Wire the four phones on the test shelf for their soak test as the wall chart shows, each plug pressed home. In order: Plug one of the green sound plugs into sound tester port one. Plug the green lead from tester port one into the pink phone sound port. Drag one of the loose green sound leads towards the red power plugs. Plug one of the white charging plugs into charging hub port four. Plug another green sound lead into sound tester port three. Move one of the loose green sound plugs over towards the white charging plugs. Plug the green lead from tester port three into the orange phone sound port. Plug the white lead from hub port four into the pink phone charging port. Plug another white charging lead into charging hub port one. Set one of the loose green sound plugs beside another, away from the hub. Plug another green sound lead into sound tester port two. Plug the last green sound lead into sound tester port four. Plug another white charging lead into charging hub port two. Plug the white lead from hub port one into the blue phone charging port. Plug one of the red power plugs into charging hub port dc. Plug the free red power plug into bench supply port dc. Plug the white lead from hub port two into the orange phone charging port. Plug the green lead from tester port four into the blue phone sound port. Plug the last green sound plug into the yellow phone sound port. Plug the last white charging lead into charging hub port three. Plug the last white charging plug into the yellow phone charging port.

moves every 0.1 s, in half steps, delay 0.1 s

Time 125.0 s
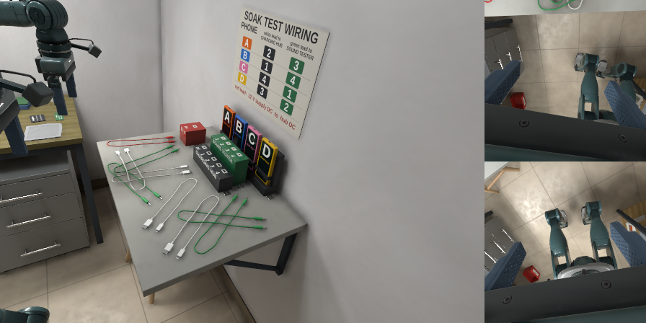C534 R420578338500600501528501404110e418536264 L396589425500600500529500404110e322544430

hold
R500496500 L500496500
R500482500e500482500 L500482500e500482500
R500466500e500464500 L500466500e500464500
R500454500e500456500 L500454500e500456500
R500448500e498456502 L500448500e500454498
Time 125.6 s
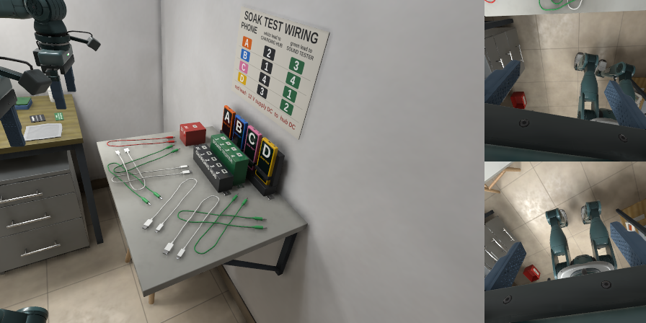C534 R420573338500600501528501404110e418532264 L396583425500600500529500404110e322540430

R500450500e498456502 L500450500e500456498
R500456500e500458500 L500456500e500458500
R500460500e500458500 L500460500e500458500
R500460500e500460500 L500462500e500460500
R500466500e502462498 L500466500e500462502
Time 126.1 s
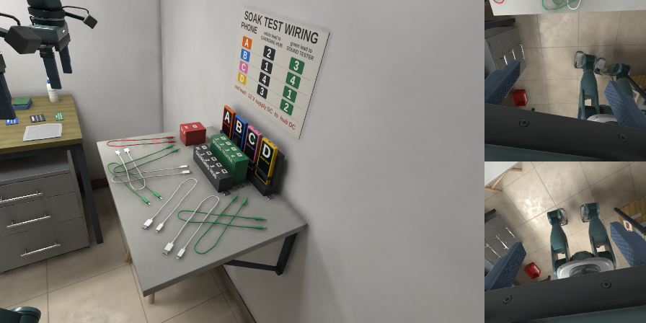C534 R420560338500600501528501404110e418520264 L396570425500600500529500404110e322528430

R500478500e504466498 L500478500e500468504
R500492500 L500492500
hold
hold
hold
